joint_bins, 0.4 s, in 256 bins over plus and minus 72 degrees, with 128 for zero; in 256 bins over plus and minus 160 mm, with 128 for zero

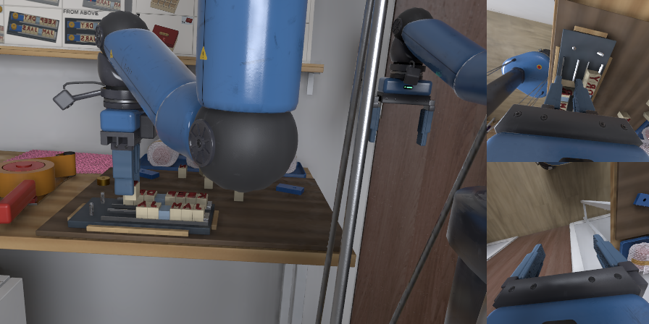R joints -14 27 85 0 -113 14, 571 -92 136, 0 0 -100, 0 100 0, 94. L joints 39 -8 121 1 -113 -125, 309 401 79, 1 0 -100, 100 7 1, 25. Torso joints 773. Base. Camera -300 190 288, 97 4 -25, 6 -100 6

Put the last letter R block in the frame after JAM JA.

128 128 128 128 128 128 255 130 129 126 128 128 126 35 128 128 128 128
